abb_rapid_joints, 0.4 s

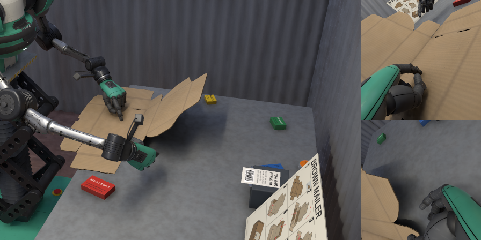R joints 49 27 -14 43 82 -80 19, 594 -235 870, -29 89 -36, 84 6 -54, 33, tips 15 13 124, 15 80 126, 6 44 74, -10 40 66, -21 39 59. L joints -6 31 -25 118 27 -40 -3, 397 76 772, 19 -19 -96, -78 57 -27, 0, tips 33 -78 94, 29 -110 121, 6 -40 64, -10 -38 59, -22 -38 54. Torso joints 280. Base. Camera 899 -1416 1727, -14 84 -53, 98 18 4
T_ROB_R: MoveAbsJ [49.2,26.9,-14.2,42.9,81.6,-80.3,18.5], vmax, fine, tool0;
T_ROB_R: g_MoveTo 33.5;
T_ROB_R: Set_thumb [15.3,13.3,124.1];
T_ROB_R: Set_index [15.1,80.1,125.9];
T_ROB_R: Set_middle [6.3,43.5,73.9];
T_ROB_R: Set_ring [-9.7,40.1,66.3];
T_ROB_R: Set_little [-21.2,39.1,59.5];
T_ROB_L: MoveAbsJ [-6.4,31.3,-25.3,118.0,27.1,-40.0,-3.2], vmax, fine, tool0;
T_ROB_L: g_MoveTo 0.0;
T_ROB_L: Set_thumb [32.7,-78.4,94.0];
T_ROB_L: Set_index [29.0,-109.8,121.3];
T_ROB_L: Set_middle [5.6,-39.8,64.4];
T_ROB_L: Set_ring [-9.6,-37.6,58.9];
T_ROB_L: Set_little [-22.0,-37.5,54.4];
Set_torso [280.1];
Set_base [0.0,0.0,0.0];

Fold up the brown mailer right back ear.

T_ROB_R: MoveAbsJ [49.3,26.8,-14.3,43.1,81.4,-80.2,18.8], vmax, fine, tool0;
T_ROB_R: g_MoveTo 27.8;
T_ROB_R: Set_thumb [54.1,41.0,117.2];
T_ROB_R: Set_index [18.1,112.4,118.3];
T_ROB_R: Set_middle [4.3,57.0,104.4];
T_ROB_R: Set_ring [-10.7,43.1,84.8];
T_ROB_R: Set_little [-21.2,38.6,66.4];
T_ROB_L: MoveAbsJ [-5.7,31.1,-25.9,116.9,26.7,-42.4,-3.2], vmax, fine, tool0;
T_ROB_L: Set_thumb [32.5,-78.4,94.9];
T_ROB_L: Set_index [26.5,-87.4,126.8];
T_ROB_L: Set_middle [5.6,-39.9,64.3];
T_ROB_L: Set_little [-21.9,-37.5,54.3];
Set_base [-0.1,0.1,0.0];
